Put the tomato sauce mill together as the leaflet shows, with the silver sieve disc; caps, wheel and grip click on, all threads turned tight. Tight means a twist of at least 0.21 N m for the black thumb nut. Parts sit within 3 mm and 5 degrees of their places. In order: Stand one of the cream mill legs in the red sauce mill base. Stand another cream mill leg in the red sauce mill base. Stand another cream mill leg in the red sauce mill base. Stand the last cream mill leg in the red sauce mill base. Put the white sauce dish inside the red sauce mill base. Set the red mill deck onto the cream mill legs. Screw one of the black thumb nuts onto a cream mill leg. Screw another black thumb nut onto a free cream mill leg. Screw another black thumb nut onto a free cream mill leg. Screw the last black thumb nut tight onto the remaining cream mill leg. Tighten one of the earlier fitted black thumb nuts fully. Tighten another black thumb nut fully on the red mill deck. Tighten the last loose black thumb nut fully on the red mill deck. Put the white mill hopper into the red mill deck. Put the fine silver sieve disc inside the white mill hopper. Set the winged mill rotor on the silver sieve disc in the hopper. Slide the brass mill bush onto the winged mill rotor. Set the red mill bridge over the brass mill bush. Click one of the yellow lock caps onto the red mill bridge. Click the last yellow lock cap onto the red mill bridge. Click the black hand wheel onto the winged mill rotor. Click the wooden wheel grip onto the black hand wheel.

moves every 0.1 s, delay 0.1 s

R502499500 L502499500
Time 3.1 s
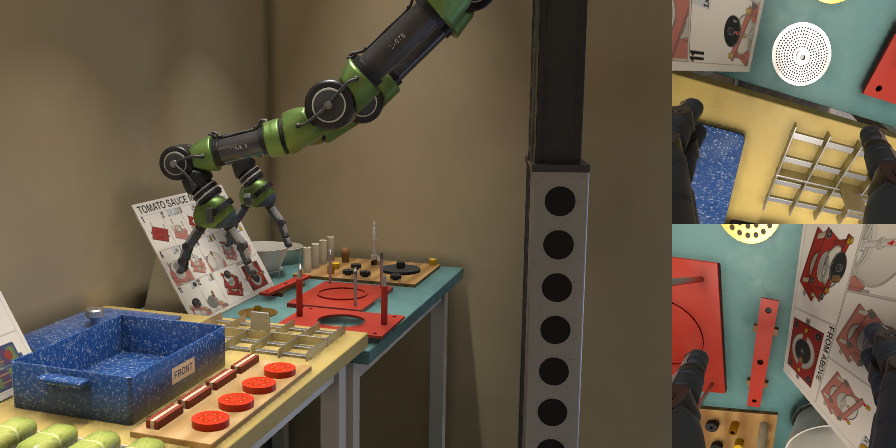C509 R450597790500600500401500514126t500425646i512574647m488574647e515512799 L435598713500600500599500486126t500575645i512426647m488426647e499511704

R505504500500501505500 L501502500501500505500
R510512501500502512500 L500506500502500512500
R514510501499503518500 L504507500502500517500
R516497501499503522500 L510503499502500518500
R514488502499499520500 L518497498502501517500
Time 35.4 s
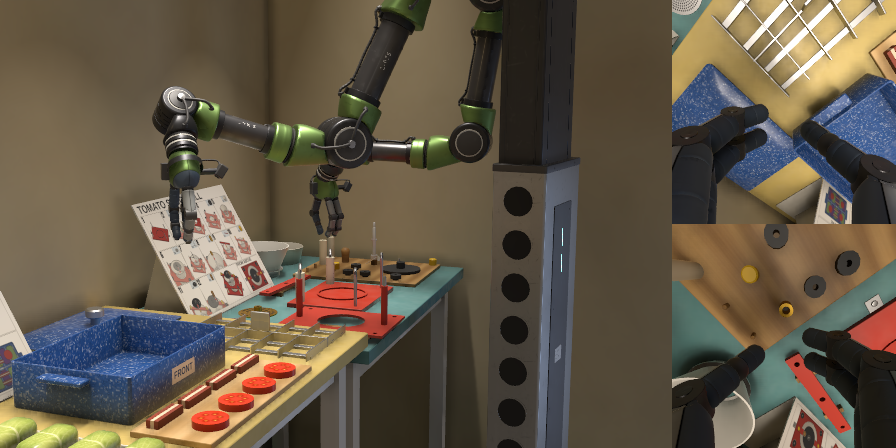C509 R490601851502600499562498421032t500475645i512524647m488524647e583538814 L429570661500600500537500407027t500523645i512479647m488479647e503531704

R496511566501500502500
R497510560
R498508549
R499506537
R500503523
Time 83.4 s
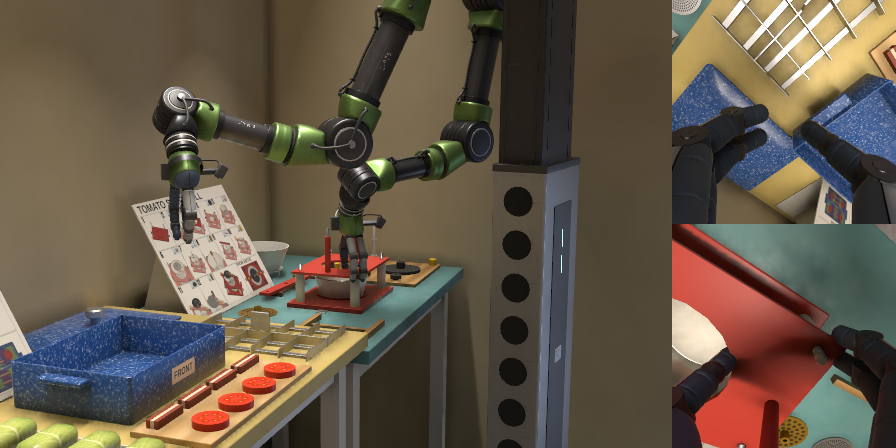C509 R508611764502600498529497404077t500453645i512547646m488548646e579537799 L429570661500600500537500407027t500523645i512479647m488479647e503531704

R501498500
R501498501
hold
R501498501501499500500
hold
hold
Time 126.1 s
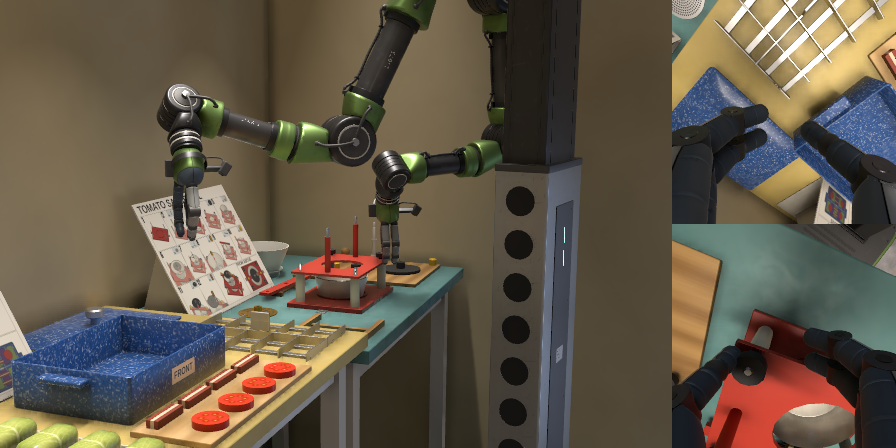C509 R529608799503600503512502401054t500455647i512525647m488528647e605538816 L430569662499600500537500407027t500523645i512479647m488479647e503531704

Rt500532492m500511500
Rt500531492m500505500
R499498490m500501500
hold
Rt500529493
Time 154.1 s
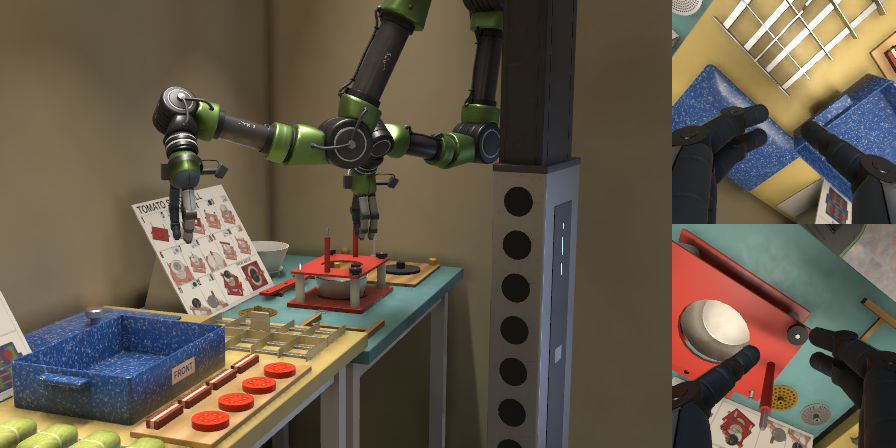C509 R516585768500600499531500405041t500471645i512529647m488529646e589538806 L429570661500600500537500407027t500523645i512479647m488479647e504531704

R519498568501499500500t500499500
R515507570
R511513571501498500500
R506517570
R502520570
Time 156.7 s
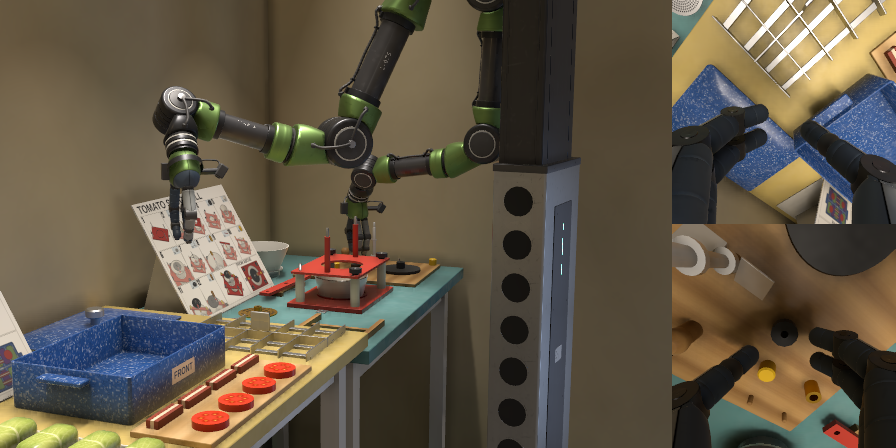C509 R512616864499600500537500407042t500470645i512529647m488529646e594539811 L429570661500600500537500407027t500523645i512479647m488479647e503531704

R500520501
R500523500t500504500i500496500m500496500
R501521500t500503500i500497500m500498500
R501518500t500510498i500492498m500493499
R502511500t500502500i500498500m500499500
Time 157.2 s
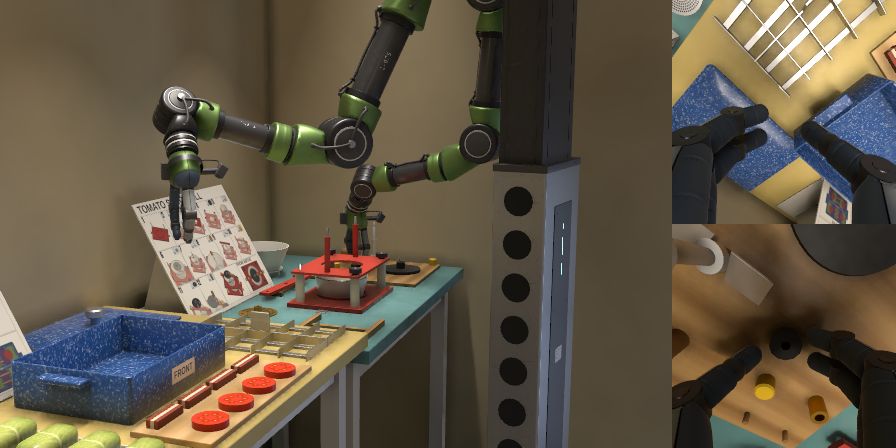C509 R511625864500600500537500407035t500474645i512526646m488526646e591539813 L429570661500600500537500407027t500523645i512479647m488479647e503531704

R501506500t500508498i500493499m500493499
Rt500497501i500502501m500500501
R501500500t500502501i500497501m500497501
Rt500502502i500496501m500497501
Ri500495500m500495500
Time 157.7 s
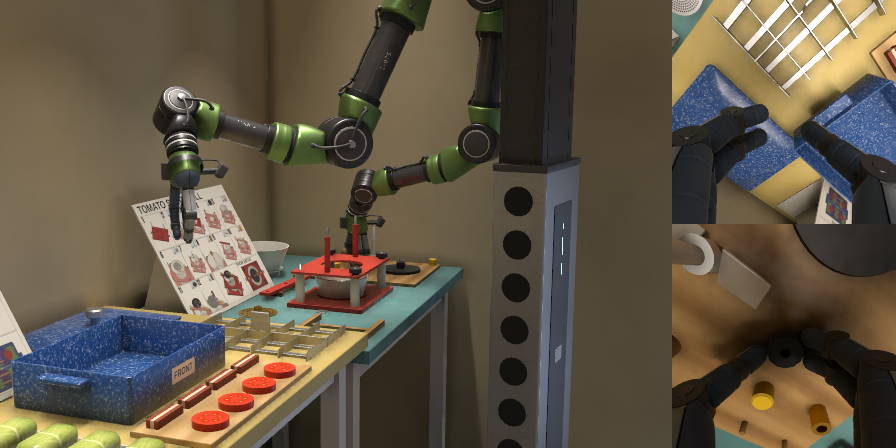C509 R511627864500600500537500407029t500477645i512522647m488523647e591539813 L429570661500600500537500407027t500523645i512479647m488479647e503531704

Rt500505500i500494500m500494500
Rt500501500i500499500m500495500
Rm500495500
Rt500505498i500495498m500497499
Rt500514495i500489496m500492497
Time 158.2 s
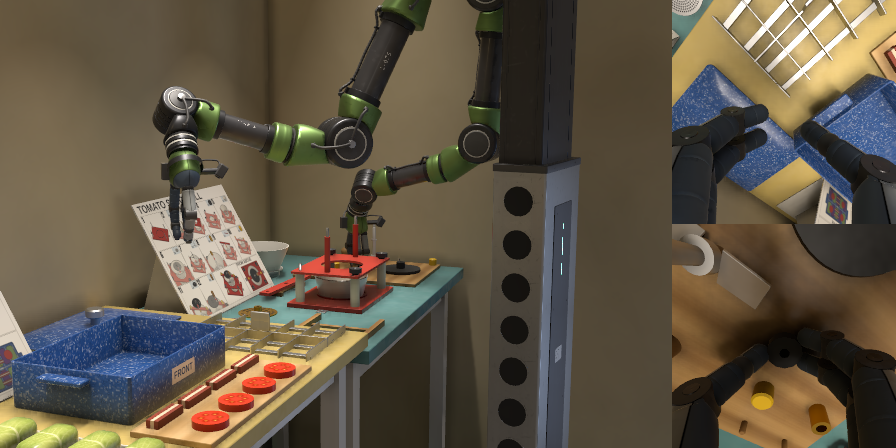C509 R511626864500600500537500407023t500479646i512520647m488517647e591539813 L429570661500600500537500407027t500523645i512479647m488479647e503531704

Rt500518493i500486495m500489496
Rm500489496
Rt500515494
hold
Rm500488495
hold
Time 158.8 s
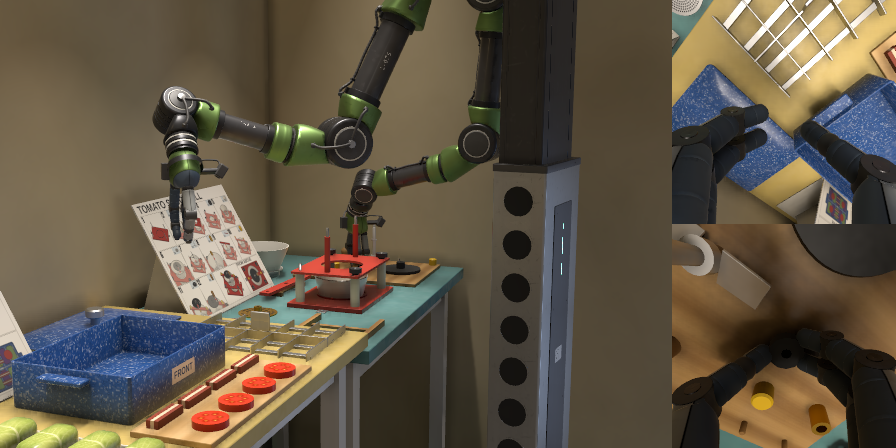C509 R511626864500600500537500407019t500482645i512519647m488517647e591539813 L429570661500600500537500407027t500523645i512479647m488479647e503531704

hold
R501489500
R500477498
R497464490
R493457479
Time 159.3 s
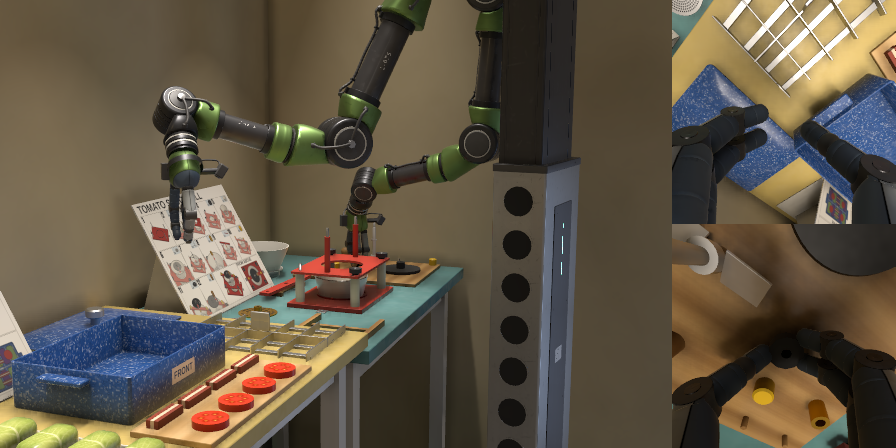C509 R511624864499600500537500407019t500482645i512519647m488517646e592539812 L429570661500600500537500407027t500523645i512479647m488479647e503531704

R488455464
R483456453t500516494i500485495m500487495
R480462444t500518493i500483494m500485494
R478467439t500520491i500482493m500484493
R477472436
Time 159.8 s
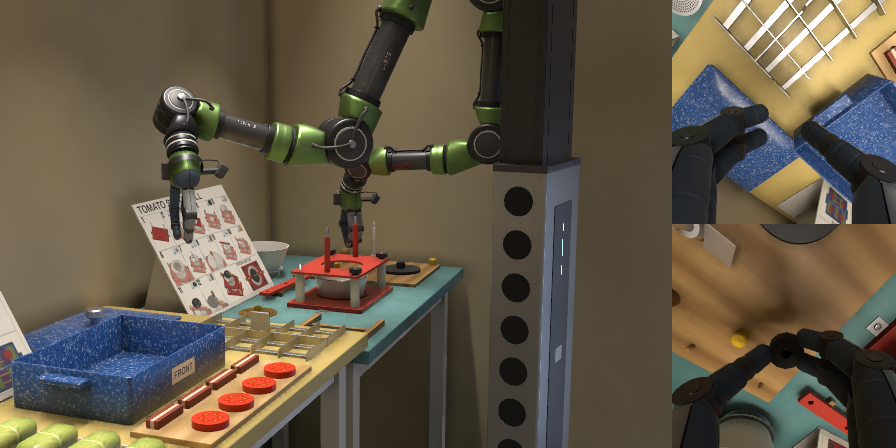C509 R506607850499600501537501407018t500482645i512518647m488517646e596539811 L429570661500600500537500407027t500523645i512479647m488479647e503531704

R476475434
R476479433i500482493m500484494
R475481433
R475484432
R475486432
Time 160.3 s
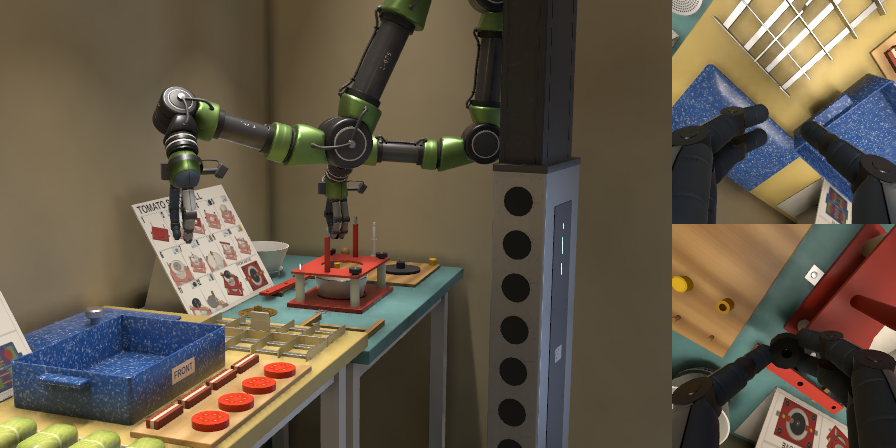C509 R495597821499600501537501407018t500482645i512518647m488516646e587538810 L429570661500600500537500407027t500523645i512479647m488479647e503531704

R476488431
R476489431
R475490431
R475492431
R476495434t500514495i500486495m500488495
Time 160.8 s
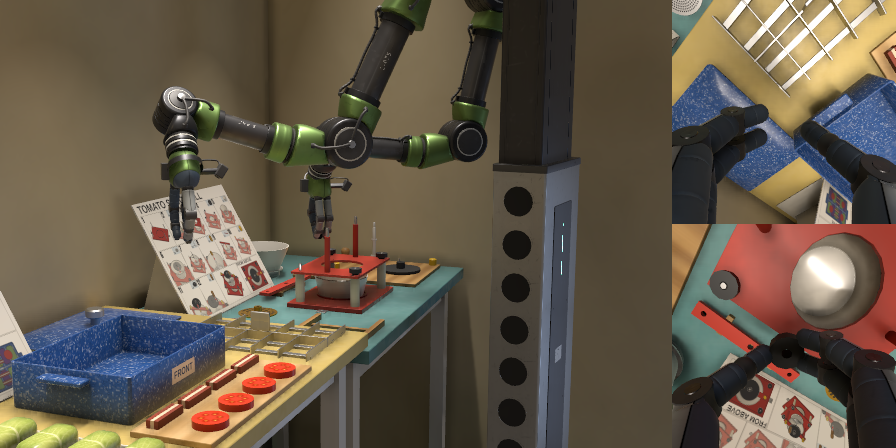C509 R485592793500600501537501407018t500482644i512518647m488517646e572535803 L429570661500600500537500407027t500523645i512479647m488479647e503531704

R479498439t500513496m500489496
R483502451t500514495m500488495
R488505464
R494505479
Rt500514495i500487495m500489496
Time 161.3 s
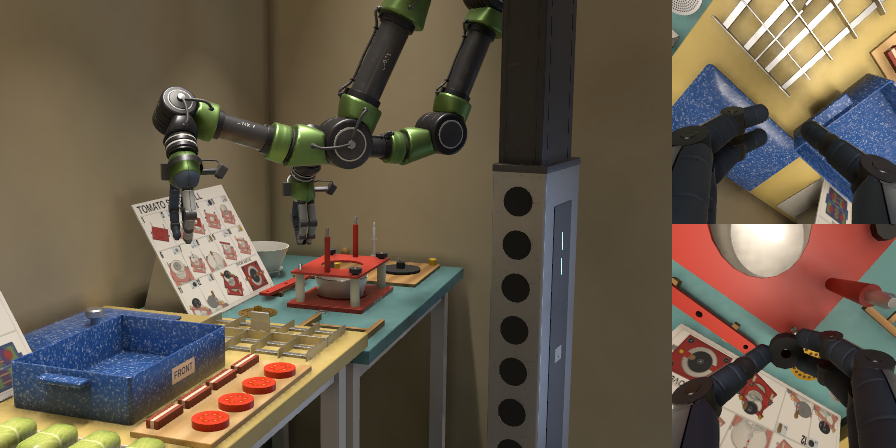C509 R477593772500600500537501407018t500482645i512518647m488516646e561530793 L429570661500600500537500407027t500523645i512479647m488479647e504531704

hold
R501499500
hold
hold
R501509500
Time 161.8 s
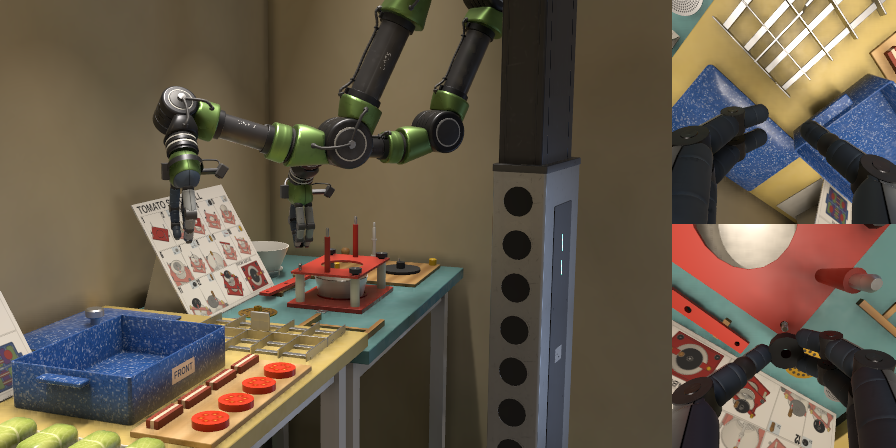C509 R477593770500600500537500407018t500482645i512518647m488516646e561530793 L429570661500600500537500407027t500523645i512479647m488479647e504531704

R501519501
R501526501
R501525501
R501521500
R502517500
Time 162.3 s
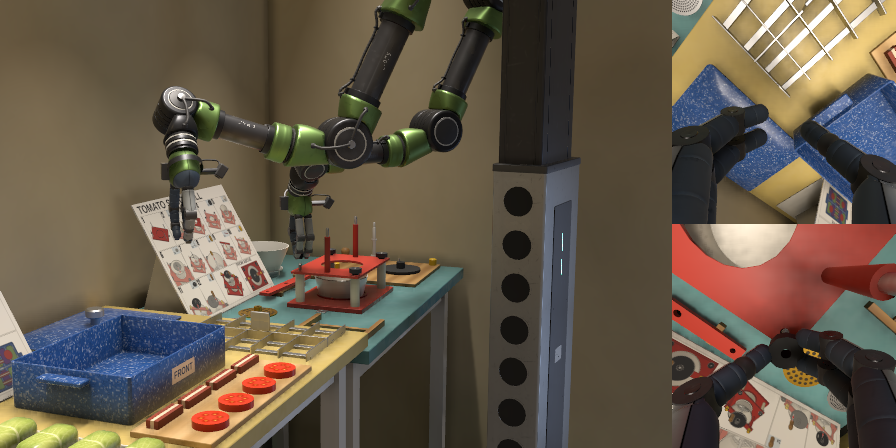C509 R477602770500600500537500407018t500482645i512518647m488516646e559530792 L429570661500600500537500407027t500523645i512479647m488479647e504531704

R502514500
R502513500500502500500
R502509500500511500500t500515494i500486495
R502505501500522500500
R501501500500531500500
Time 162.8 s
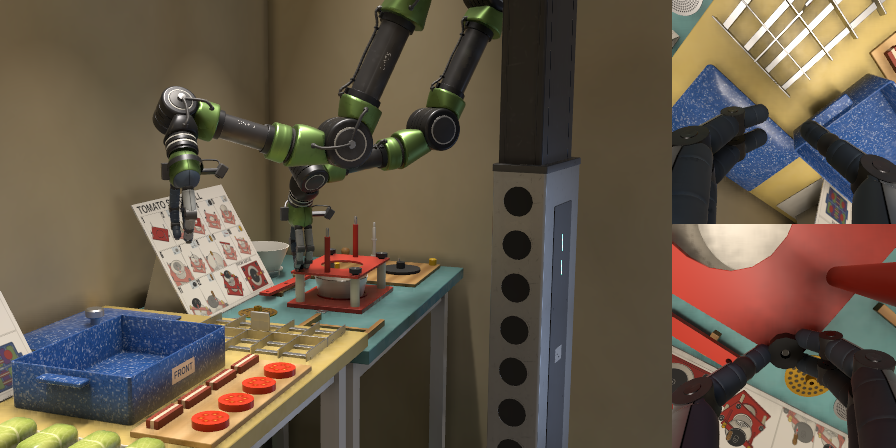C509 R477606770500600500532500405018t500481645i512518646m488516646e558529792 L429570661500600500537500407027t500523645i512479647m488479647e504531704

R502501500500534500500t500518493i500485495m500487495
R501501500500526500500t500520492i500484494m500485494
Rt500521491i500483494
R501501500500507500500
hold
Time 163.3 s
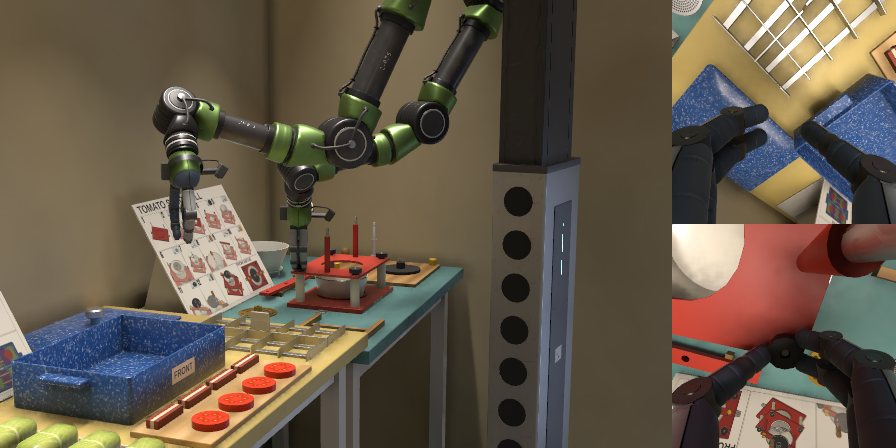C509 R477607770500600500497500400018t500481645i512517646m488516645e551525789 L429570661500600500537500407027t500523645i512479647m488479647e504531704

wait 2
R501500500t500511496i500491497m500492497
R501499499t500500501i500499500m500499500
R501499494t500499500i500501500m500501500
R502498490t500498500i500503500m500503500
R508499487t500498499i500505500m500505500
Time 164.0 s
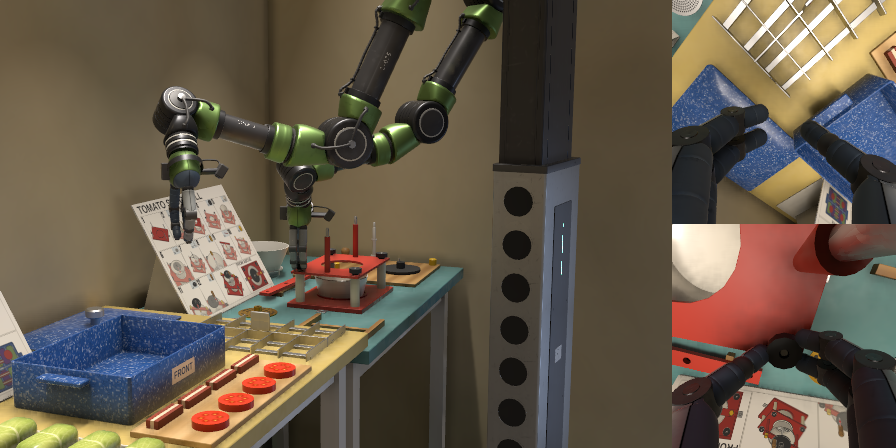C509 R477606770500600500496500400022t500478646i512518646m488516646e550524788 L429570661500600500537500407027t500523645i512479647m488479647e504531704

R515499486t500498499i500506500m500507500
R517500484m500506501 L502499500
R515499481499499500500
R507499479t500506498i500502500m500503500
R498499478t500508498m500502500
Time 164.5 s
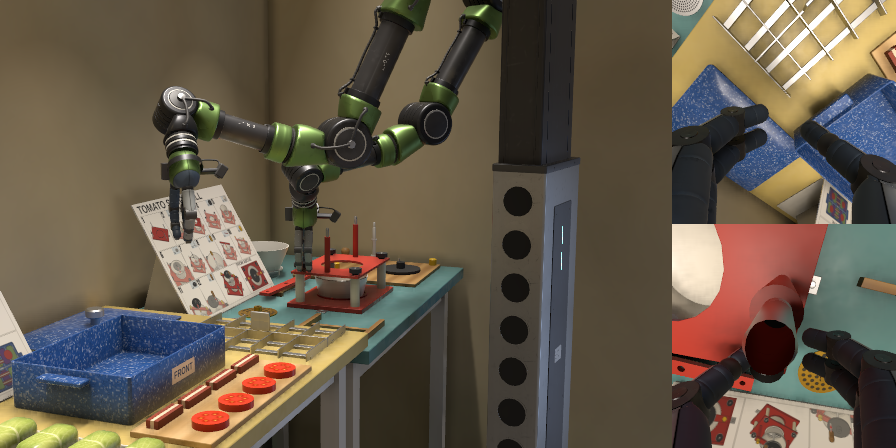C509 R481606765500600501496501400038t500468646i512524646m488523646e553525787 L429570662500600500537500407027t500523645i512479647m488479647e504531704

R488499481t500509498
R480498486
R475498495t500505499
R476499504t500501500
R482499512t500499501
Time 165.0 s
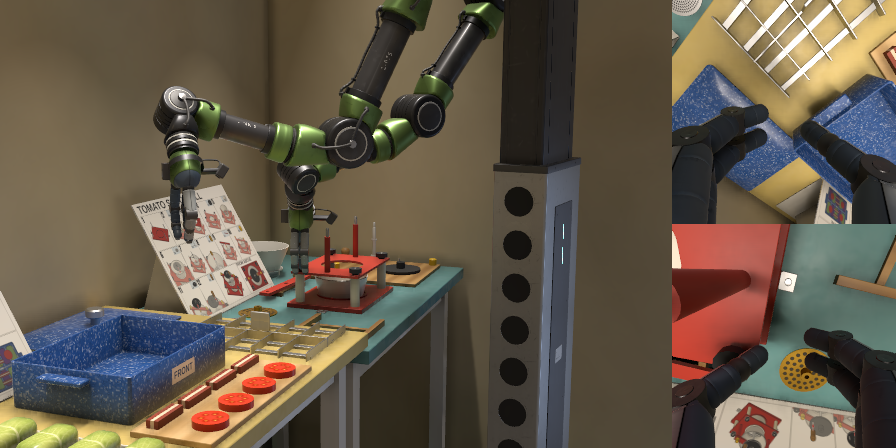C509 R477606758500600500496500400029t500478644i512525646m488525646e546520782 L429570661500600500537500407027t500523645i512479647m488479647e504531704

R489499517t500497501
R498499520t500496501
R506499520t500496501
R515500518t500495501
R521500513t500494501
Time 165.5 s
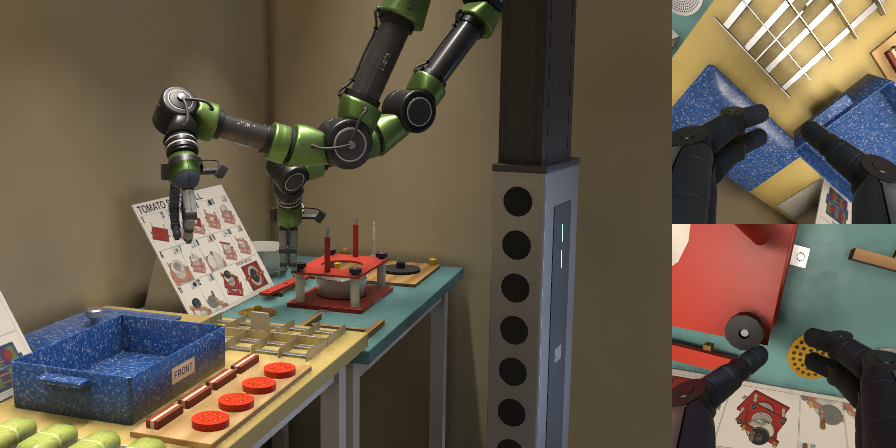C509 R472606764500600499497499400030t500477644i512525646m488525646e545520785 L429570661500600500537500407027t500523645i512479647m488479647e504531704

R527501506t500494501
R530501498t500498501
R525500488t500502500
R517499482t500505500
R507499479t500507499
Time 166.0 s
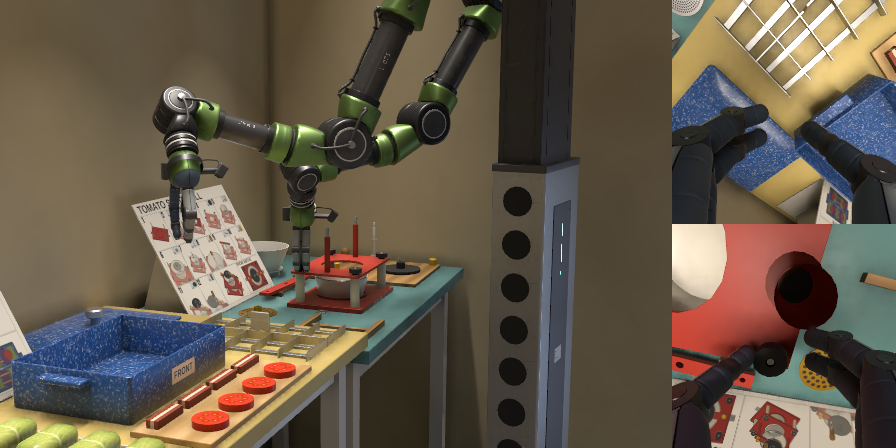C509 R481606766500600500497500400040t500467646i512525646m488525646e553525787 L429570662500600500537500407027t500523645i512479647m488479647e504531704

R497499479t500508499
R488499482t500509499
R481499487t500507499
R475498494t500507499
R474499503
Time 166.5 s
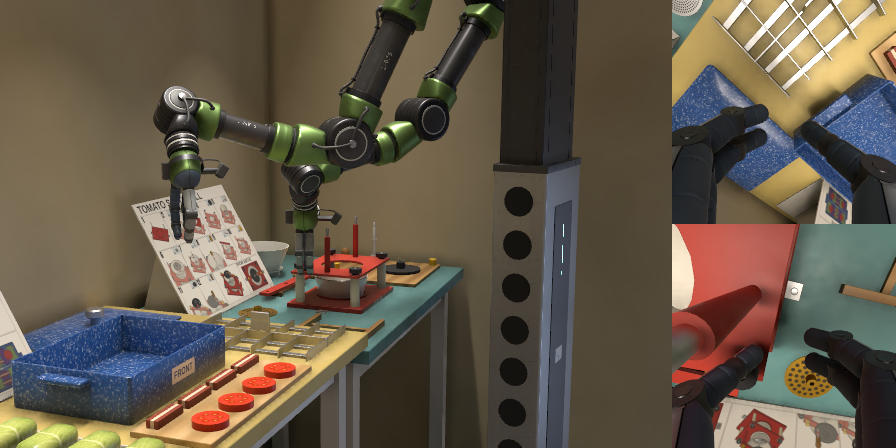C509 R479606759500600500496500400030t500478645i512525646m488525646e546519782 L429570661500600500537500407027t500523645i512479647m488479647e504531704

R481500511
R488499517t500497500
R498499520t500496500
R507499520t500495500
R515499517t500495501
